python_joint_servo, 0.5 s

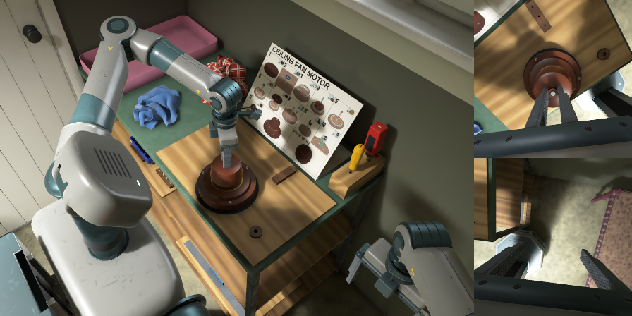R joints -30 125 36 127 -65 73 -127, 447 -336 245, 0 0 -100, 0 -100 0, 128. L joints 109 50 -107 127 -82 81 -133, 475 233 153, -1 0 -100, -47 -88 0, 21. Torso joints 660. Base. Camera 28 -390 1075, 40 51 -76, 79 -62 0
right.servo_j([-0.516, 2.187, 0.622, 2.220, -1.131, 1.270, -2.218])
right.gripper.move(0.128)
left.servo_j([1.902, 0.870, -1.875, 2.224, -1.424, 1.407, -2.324])
left.gripper.move(0.021)
torso.move(0.660)
base.move(0.000, 0.000, 0.000)

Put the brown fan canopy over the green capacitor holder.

left.servo_j([1.880, 0.871, -1.882, 2.229, -1.452, 1.395, -2.317])
left.gripper.move(0.011)
